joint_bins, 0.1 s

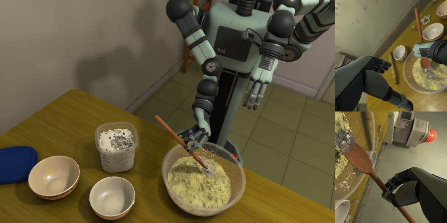R joints 121 -3 48 90 41 39 -62, 645 4 982, 69 -41 -59, 62 76 20, 5, tips 13 32 103, 19 51 105, 5 50 104, -8 37 47. L joints 157 19 47 100 54 -22 -13, 519 128 1141, 0 0 -100, -100 0 0, 81, tips 13 10 103, 18 -89 104, 3 -89 105, -11 -90 102. Torso joints 688. Camera 1209 112 1605, -72 -23 -66, -39 92 10

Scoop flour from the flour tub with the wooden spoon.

128 124 128 128 133 132 129 0 128 128 128 128 128 128 128 128 128 128 128 128 128 128 128 128 128 128 128 255 128 128 128 128 128 128 128 128 128 128 128 128 128
